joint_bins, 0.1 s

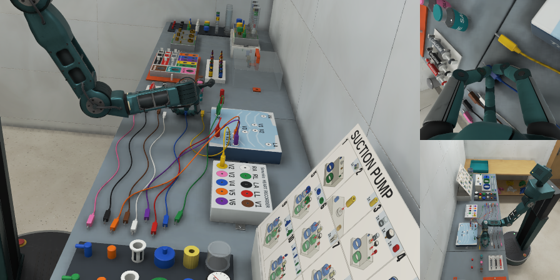R joints 6 21 83 74 -86 106, 539 147 21, 14 57 -81, -19 -79 -59, 6, tips 0 -6 151, 12 7 152, -13 7 152. Torso joints 628. Base. Camera 242 -1289 705, 23 85 -48, 97 -22 9

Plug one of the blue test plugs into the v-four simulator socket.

128 128 132 128 127 133 0 128 128 128 126 127 127 130 127 126 128 128 128 128
